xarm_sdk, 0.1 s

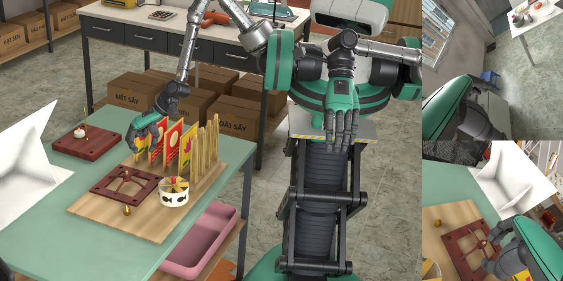R 193 -600 158, 3 -1 -100, 18 -98 2, 32, tips 15 23 124, 23 70 125, 7 70 125, -10 40 66, -21 39 60. L 489 -91 413, 0 0 -100, -100 0 0, 96, tips 15 12 123, 21 -106 124, 4 -106 125, -13 -107 122, -28 -104 102. Base. Camera 1666 -299 1056, -86 -5 -50, -8 100 3
right.set_servo_cartesian([192.9, -600.2, 157.5, 178.9, -1.5, 10.2])
right.set_gripper_position(282)
right.move_thumb(15.2, 23.3, 124.4)
right.move_index(23.3, 69.9, 125.3)
right.move_middle(6.5, 70.4, 125.4)
right.move_ring(-9.6, 40.1, 66.1)
right.move_little(-21.4, 39.3, 59.7)
left.set_servo_cartesian([488.9, -91.4, 412.8, 179.8, -0.1, -90.0])
left.set_gripper_position(850)
left.move_thumb(15.0, 12.0, 123.1)
left.move_index(21.1, -105.7, 124.2)
left.move_middle(3.9, -106.2, 125.3)
left.move_ring(-12.6, -106.9, 121.5)
left.move_little(-28.2, -104.4, 102.2)
base.move(0.0, 0.0, 0.0)

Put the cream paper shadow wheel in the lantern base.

right.set_servo_cartesian([219.9, -549.5, 148.3, 179.5, -0.9, 10.1])
right.set_gripper_position(281)
right.move_thumb(15.5, 23.4, 124.8)
right.move_index(23.3, 70.0, 125.3)
right.move_middle(6.5, 70.4, 125.8)
right.move_ring(-9.8, 40.1, 65.5)
right.move_little(-21.1, 39.5, 59.7)
left.set_servo_cartesian([488.4, -91.8, 412.8, 179.8, -0.1, -90.0])
